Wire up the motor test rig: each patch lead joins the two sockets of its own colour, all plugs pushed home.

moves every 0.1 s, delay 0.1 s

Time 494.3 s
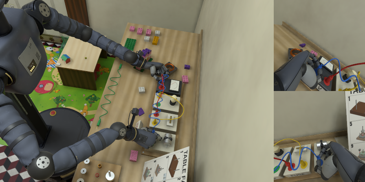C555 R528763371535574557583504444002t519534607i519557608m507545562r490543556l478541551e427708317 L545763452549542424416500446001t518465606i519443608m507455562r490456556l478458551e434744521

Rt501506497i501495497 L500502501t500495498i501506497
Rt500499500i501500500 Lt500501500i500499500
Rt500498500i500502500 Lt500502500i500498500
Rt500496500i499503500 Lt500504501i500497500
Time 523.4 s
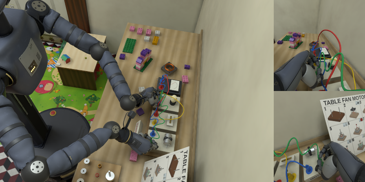C555 R526759360553572545565499424000t517536606i519555608m506544567r490541560l478541554e423706313 L537758414572570496489506401000t517462606i518443607m506455565r490458558l478459553e461719462

Rm500500501l500499501
R500505501 L500505501499500501500
R501508501 L501508501
R501511501500500501500 L501511501500500501500i501503499
R501514500501500502500 L501513502t500497499i501504498r500499499l501500499
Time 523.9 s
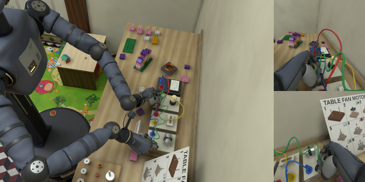C555 R526759360553572545565499424000t518536605i519555607m506544568r490541560l478540555e423707313 L537759414571570495489505401000t518462605i519442607m506455565r490458558l478459553e461719461

R501517500t499503500i500496499 L501515502500500502500t500496499i501505498m500500499
R501520501t499505499i500495498m500500498r500501498l501501498 L502517502i501506498r500499498
R501523501500501503500t500506498i501493497m500500497e496503498 L503517501500500502500t500495498m500500498l500500499
R501525500t499507498r500501497 L503520501t499494498i500507497
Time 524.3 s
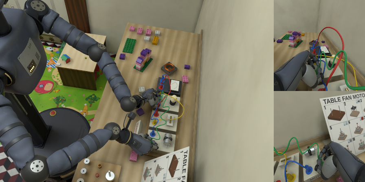C555 R526761360553572546565500424000t519536605i519554607m506544567r490542559l479540554e423707313 L537761414571570495489505401000t519461604i519443606m506455564r490457557l479459552e460720460

R502525499500500504500m500501498l500501498 L504523501500500503500i500507498
R502528499m500501498r499501498 L503525501500500504500
R502528499 L503526501
hold
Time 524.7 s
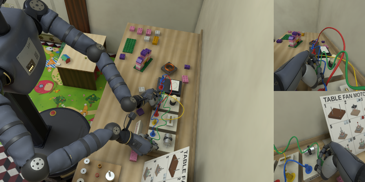C555 R526761360553572545566500424000t520537604i520554605m506545563r490543556l478542551e425707314 L538761414571570496488505401000t520461603i519443605m506455563r490457556l478459551e460719458

hold
hold
R501521499500501503500 L501514502500500501500
R501515500500500502500 L500505502500500499500
R501509500500500501500 L500503502
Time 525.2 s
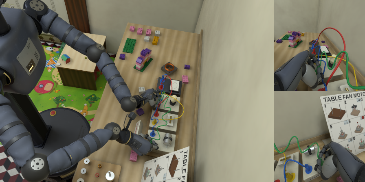C555 R526761360553572545565500424000t520537604i520554605m506545563r490543556l478542551e424707314 L538761414571570495488506401000t519462604i519443606m506455563r490457556l478459551e460720460

R500504500500500500500 Li501506498
R500503501t498504499i500498499m500499502r500499502l500499501 Lt499498499i500503498m500500503r500501502l500500501
Rt499497502i499506500m500500506r500498506l501498505 Lt499505501i500496500m500502507r500502506l501502503
R501504501500500500500t499492502i498511500m500499510 Lt499509502i499492501m500500508r500502505l501502507
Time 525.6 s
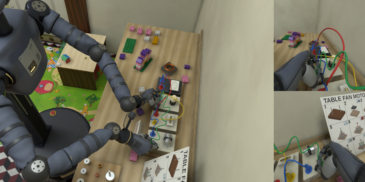C555 R526761360553572545565499424000t519537605i519554607m506544564r490542557l478541552e423707313 L537761413572570496488506401000t519462605i519443607m506456564r490458557l478459552e460720461

Rt499491503i498511501m500499509r500499507l501499506 Lt499510503i499491501m500500508r500501507
Rt498492502 Li498492502r500501505
Rt499497500m500500502r500499503l500499502 Lt499503500i499497500m500500503r500501503l500500502
Rt500500499l500500502 Lt500501499i500500501r500500502
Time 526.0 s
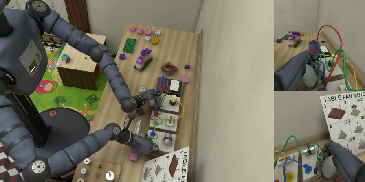C555 R526762359553572545565499424011t518528608i517565608m506543574r490541565l479539558e423707313 L538762413571570496488506401011t518471607i517434608m507456573r490460564l479461558e460721461

R499500501t500501499r500500501l500500501 L498500502i500501500
R497497500 L495498502
R493492499 L491495504
R489486498 L486490506
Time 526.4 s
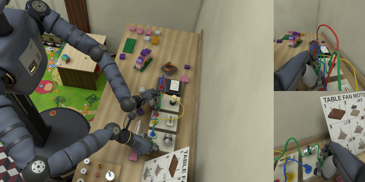C555 R526760359553572545565499424012t517528607i517566608m506543574r490540566l479539560e422706312 L537761414571570496488506401012t517472606i517434608m507456574r490460566l479461559e461721463

R485482497e481487484 L481486507e503496503
R483479497e479484482 L478484508e505493504
R483478497 L477484508e504494502
R486482498 L480487506e501496499
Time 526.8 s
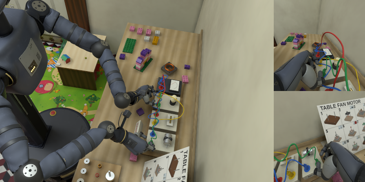C555 R520753358553572545565499424012t517528607i517566608m506543574r490540566l479539560e419702308 L530755416571570495488506401012t517472606i517434608m507456574r490460566l479461559e462720469

R489486499 L485490505e502493494
R494493499 L492495504e501493491
Le499495487
hold
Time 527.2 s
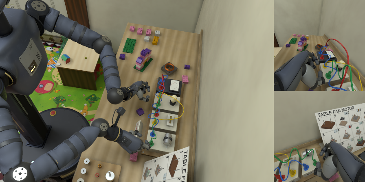C555 R515747356553572545565499424012t517528607i517566608m506543574r490540566l479539560e415699305 L523750417571570495488506401012t517472606i517434608m507456574r490460566l479461559e464719473

hold
R500501502
hold
R496498504 L497497504499502500500e507481493
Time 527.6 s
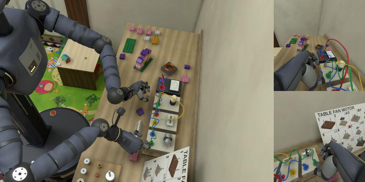C555 R515747356553572545565499424012t517528607i517566608m506543574r490540566l479539560e415699305 L523750417571570496488506401012t517472606i517434608m507456574r490460566l479461559e464718473

R490492508499499501500 L492491513499504501500e516463507
R485488511498499503500 L489486523500508503500e516465520
R483486513496498505500 L487485526500513505500e511476530
R483486514495497506500 L486485525500517506500
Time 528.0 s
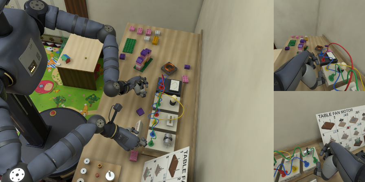C555 R509742359549575544567500426012t517528607i517566608m506543574r490540566l479539560e414696304 L518745423568572487476504403012t517472606i517434608m507456574r490460566l479461559e470706486

R485487513495496506500 L488485523500519505500
R485488512495496506500 L489486521501519505500
R485488511495497506500 L489486520501518505500
R485488511495497506500 L488486520501518506500
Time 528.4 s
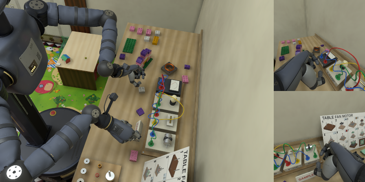C555 R502737364541582540570500429012t517528607i517566608m506543574r490540566l479539560e415692304 L513739431556577470451502413012t517472606i517434608m507456574r490460566l479461559e469701506

R485488512495497506500 L488485521502519506500e495482530
R486488512495497505500 L489487520502517504500e495481525
R488490510496498504500 L491489518502513503500e496485518
R491494507497498503500 L494494513501508502500
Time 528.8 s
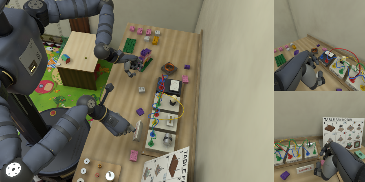C555 R496732367534587536573499432012t517528607i517566608m506543574r490540566l479539560e416688304 L507733438544581461433501426012t517472606i517434608m507456574r490460566l479461559e465695519

L497497506500504501500
hold
hold
hold
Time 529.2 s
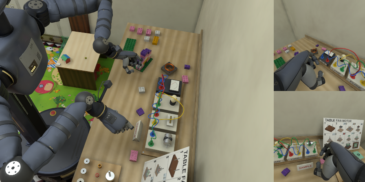C555 R495731368532588535574500433012t517528607i517566608m506543574r490540566l479539560e417687305 L506732440540582459429500430012t517472606i517434608m507456574r490460566l479461559e463693525

hold
hold
R500501504 L502502503
hold
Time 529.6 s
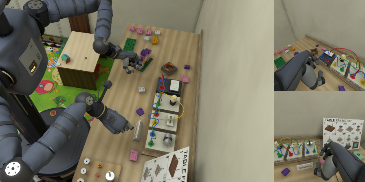C555 R495731368532588535574500433012t517528607i517566608m506543574r490540566l479539560e417687305 L506732440540582459429500430012t517472606i517434608m507456574r490460566l479461559e463693525

hold
hold
hold
hold
hold
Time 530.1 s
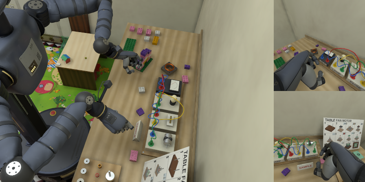C555 R495731368532588535574500433012t517528607i517566608m506543574r490540566l479539560e417687305 L506732440540582459429500430012t517472606i517434608m507456574r490460566l479461559e463693525

hold
hold
hold
hold
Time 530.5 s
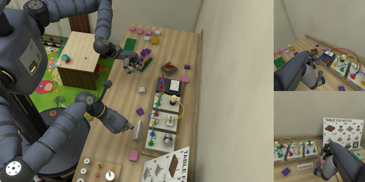C555 R495731368532588535574500433012t517528607i517566608m506543574r490540566l479539560e417687305 L506732440540582459429500430012t517472606i517434608m507456574r490460566l479461559e462693525

hold
hold
hold
hold
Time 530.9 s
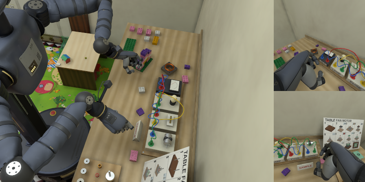C555 R495731368532588535574500433012t517528607i517566608m506543574r490540566l479539560e417687305 L506732440540582459429500430012t517472606i517434608m507456574r490460566l479461559e463693525

done
